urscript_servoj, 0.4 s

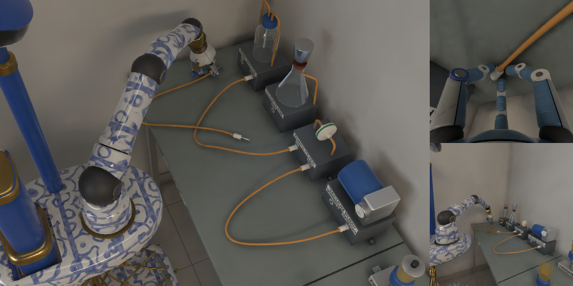R joints -44 61 1 54 -16 51 -52, 581 445 15, 32 4 -95, -25 97 -5, 23, tips 0 -22 146, 14 9 143, -18 10 147. Torso joints 516. Base. Camera 9 -750 1440, 26 51 -82, 91 -40 4
servoj([-0.7699, 1.0642, 0.0186, 0.9469, -0.2751, 0.8876, -0.9093])
rq_move(213)
set_thumb([0.000, -0.022, 0.146])
set_index([0.014, 0.009, 0.143])
set_middle([-0.018, 0.010, 0.147])
set_torso([0.516])
set_base([0.000, 0.000, 0.0000])

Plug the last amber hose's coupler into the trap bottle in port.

servoj([-0.7703, 1.0702, 0.0157, 0.9455, -0.2772, 0.8831, -0.9072])
rq_move(222)
set_thumb([0.000, -0.020, 0.147])
set_index([0.014, 0.008, 0.147])
set_middle([-0.015, 0.009, 0.146])
set_base([0.000, 0.000, 0.0001])
